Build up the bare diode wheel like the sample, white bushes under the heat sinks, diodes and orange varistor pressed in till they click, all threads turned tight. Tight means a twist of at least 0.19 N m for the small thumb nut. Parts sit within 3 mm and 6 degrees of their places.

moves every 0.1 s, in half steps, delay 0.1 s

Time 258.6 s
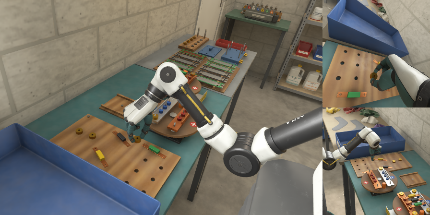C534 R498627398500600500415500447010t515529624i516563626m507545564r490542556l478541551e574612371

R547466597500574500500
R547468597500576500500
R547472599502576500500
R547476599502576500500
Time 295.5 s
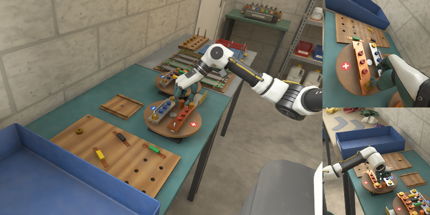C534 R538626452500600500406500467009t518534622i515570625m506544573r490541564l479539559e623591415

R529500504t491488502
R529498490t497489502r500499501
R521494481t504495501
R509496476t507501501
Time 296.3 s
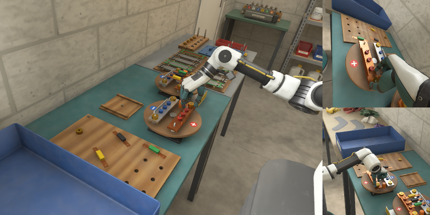C534 R544627448500600501406501466024t515518625i515570625m506543574r490540566l479539559e632586416

R473498495t502510499
R475498507t499509499
R479498515t496507499
R488498523t494504499
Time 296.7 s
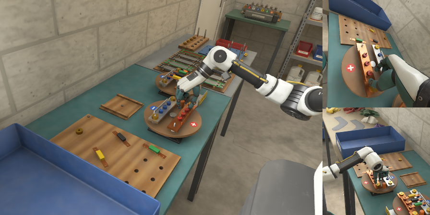C534 R539627448500600500406500466015t522527624i515570625m506543574r490540566l479539559e627591414

R497498525t493500499
R507498523t493497500
R516498519t493493501
R525498513t495490502
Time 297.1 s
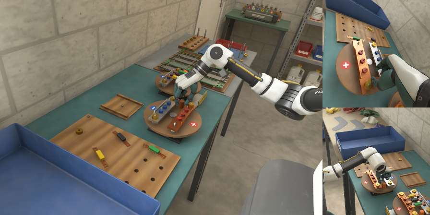C534 R538627452500600500406500466008t516534622i515570625m506543574r490540566l479539559e622591415

R529498504t497488502
R527498490t500486502
R523498481t504487502
R513498475t506492502
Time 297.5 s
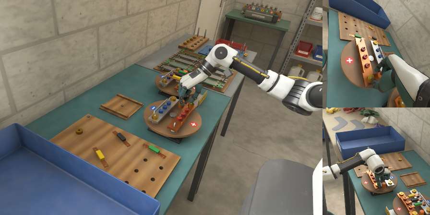C534 R543627453500600501406500466019t508523623i515570625m506543574r490540566l479539559e628588416

R502498471t507497501
R491496475t504503500
R484498481t502506500
R478498490t500507500
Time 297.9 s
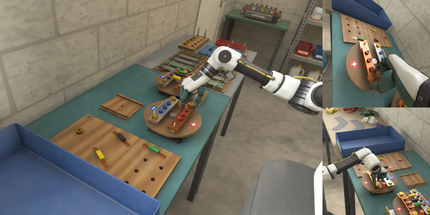C534 R544627448500600501406501466025t516517625i515570625m506543574r490540566l479539559e632587416

R475498497t500509499
R475498507t498510499
R479498515t495510498
R486496523t492508498
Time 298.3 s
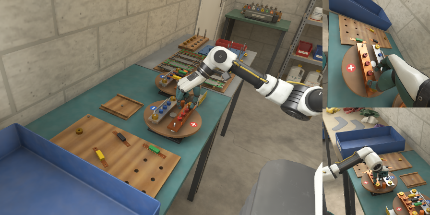C534 R540627447500600500406500467019t523522625i515570625m506543574r490540566l479539559e627591414

R495498527t489504499
R507500525t491498500
R517498521t493495501
R525498511t496492501
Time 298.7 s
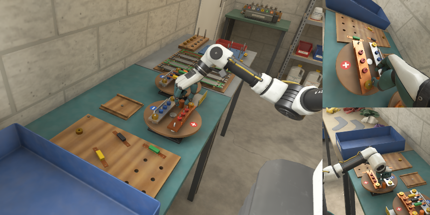C534 R539627452500600500406500466009t513533622i515570625m506543574r490540566l479539559e622591415

R527498503t498490502
Rt502491502
R507496496t504492502
Rt506495501
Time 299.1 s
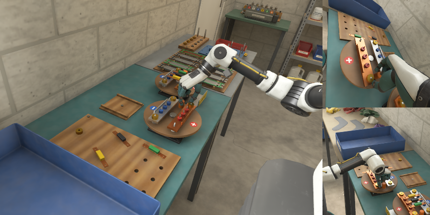C534 R543627453500600500406500466018t508523624i515570625m506543574r490540566l479539559e627588416

Rt506498500
R501496496t505500500
R506496491t505502500
R513496483t504503500
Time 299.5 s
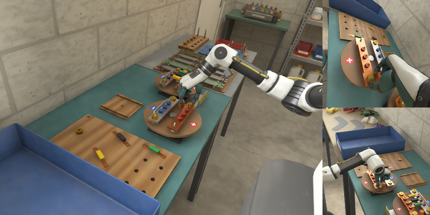C534 R543627453500600500406500466023t513519625i515570625m506543574r490540566l479539559e628588416

R509498476t504504500
R502498471t505505500
R491496475t503506499
R484496481t501507499
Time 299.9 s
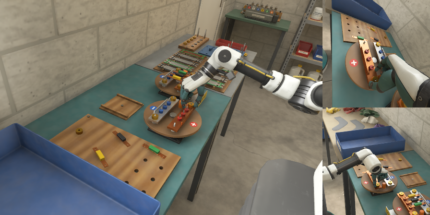C534 R544627449500600501406500466022t517520625i515570625m506543574r490540566l479539559e632586416

R478498490t499506499
R475498499t498505499
R477498507t496505499
R481498516t494503500
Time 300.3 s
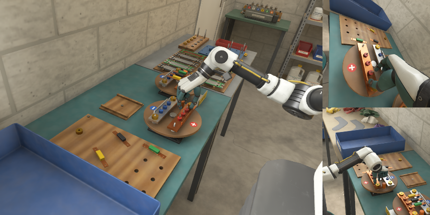C534 R541627447500600500406500466017t520525624i515570625m506543574r490540566l479539559e628590414

R490498522t493501500
R499498525t493498501
R509500523t493495501
R516500519t494492501
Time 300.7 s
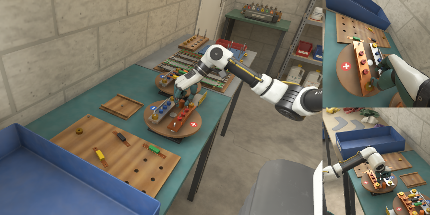C534 R538627451500600500406500466009t516532623i515570625m506543574r490540566l479539559e623592414

R525500513t496490501
R529498504t499488502
R529498490t502488502
R523498481t504490502
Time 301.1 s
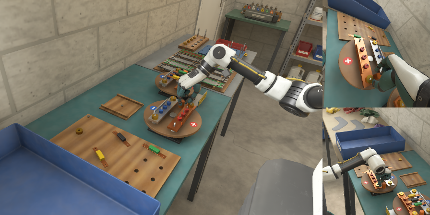C534 R541627453500600500406500466014t509528623i515570625m506543574r490540566l479539559e626589416

R513498475t506494501
R503496473t506499500
R491496477t504502500
R484498483t502504499
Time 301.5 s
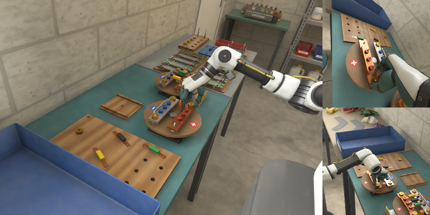C534 R544627449500600501406500466024t515517625i515570625m506543574r490540566l479539559e632586416

R477498488t500506499
R474498495t500508499
R475498505t498510499
R479498515t495511499
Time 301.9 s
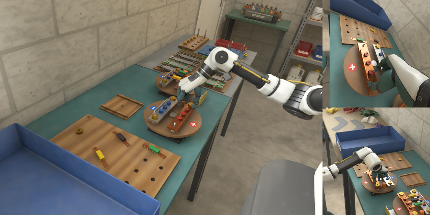C534 R541627447500600500406500466024t520518625i515570625m506543574r490540566l479539559e628590414

R486496523t492510499
R496498529t489506499
R508500527t490500499
R517500521t493495500
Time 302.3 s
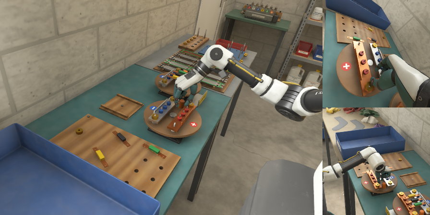C534 R538627451500600500406500466009t516533623i515570625m506543574r490540566l479539559e623592414

R525498511t495492501
R527496501t499492502
R524496489t501491502
R519498484t504492502
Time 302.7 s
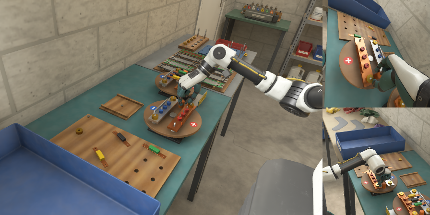C534 R542627453500600501406500466014t508528623i515570625m506543574r490540566l479539559e626589416

R511498485t506494501
R504496489t508498501
R501496494t507501500
Rt505503500
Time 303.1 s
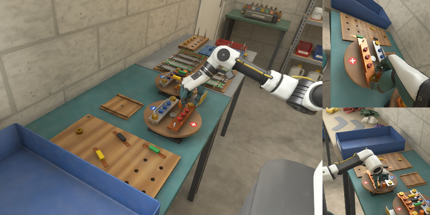C534 R544627451500600501406500466023t513519625i515570625m506543574r490540566l479539559e631587416

Rt504504500
Rt503504499
Rt502505499
Rt502506499
Rt501506499
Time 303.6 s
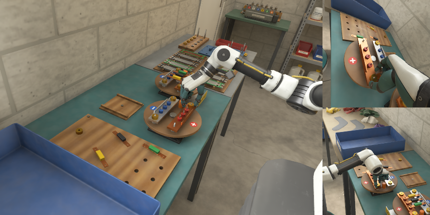C534 R545627451500600500406501466021t516520625i515570625m506543574r490540566l479539559e631586416

Rt501506499
Rt500504500i500498500
Rt500507499i501494499m500500499r500500499l500500499
Rt500511498i501489498m500500497r500500497l501500497
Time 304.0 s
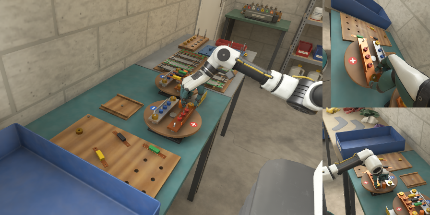C534 R545627451500600500406501466021t516520625i515570626m506543574r490540566l479539559e631586416

R500496498t500510498i501491498m500500497
R506496501t500509498i501493498m500500497r500500497l501501497
R513494501t500507499i501496499m500500497r500500497
R513494501498496502500t500504499i501496499m500500497l500501498
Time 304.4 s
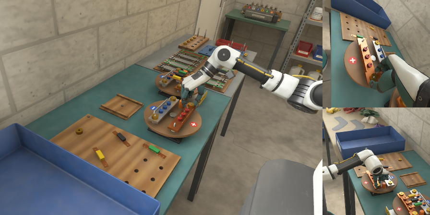C534 R545627452500600500406500466018t516523624i515569625m507544570r490540562l479540556e632586417

R510496500499492504500t499500501i501500500m500501503r500499503l500499503
hold
R502498498500496500500r500500502
Rt500499500m500500502r500500502l500500502
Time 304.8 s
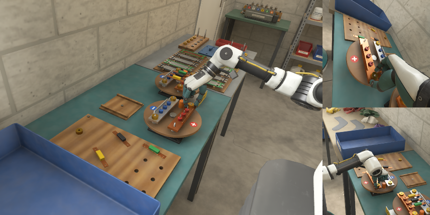C534 R547627452498600500407498463017t515524625i516570625m507544572r490539564l479539558e634583418

hold
Rr500501501
R499494496m500499501r500501501
R497492495502500498500
R495494487
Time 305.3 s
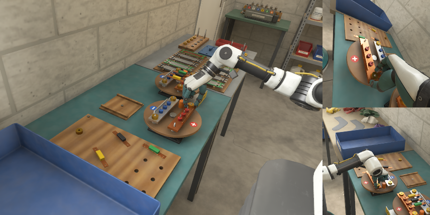C534 R547627452498600500407498462018t515524625i516570625m507544573r490540566l479539559e633584418

R492496473
R488498470
R481498475
R474498485
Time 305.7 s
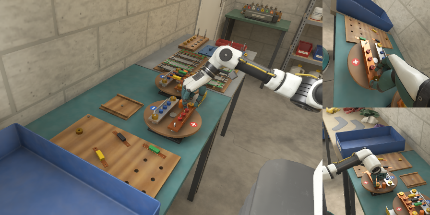C534 R545627448500600500407500462019t515523625i516570625m507543574r490540566l479539559e633585417

R470498494t499504499
R472498504
R476498513t496507499
R484498522
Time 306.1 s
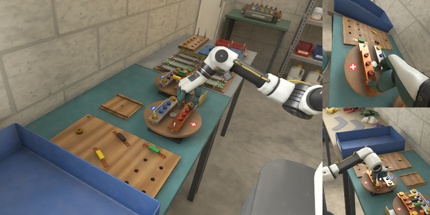C534 R541627447500600500407500463021t521520625i516570625m507543574r490540566l479539559e627591414

R489498527t492506499
R500498531t490501500
R512496526t488496500
R524498517t490493501
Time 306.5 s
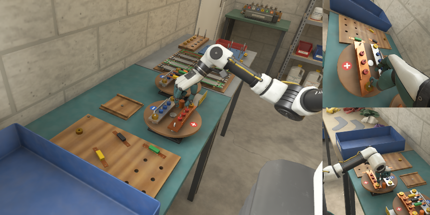C534 R538627451499600500407499463009t519532623i516570625m507543574r490540566l479539559e622592415

R530498508t493490501
R527496494t498491501
R523496483t500494501
R514496477t505498501
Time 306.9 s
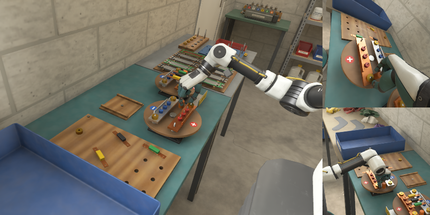C534 R543627453500600500407500462017t508524624i516570625m507543574r490540566l479539559e627588416

R505496473500500498500t506501501
R494496473t507503500
R485498475t506505500
R478498482t505507499
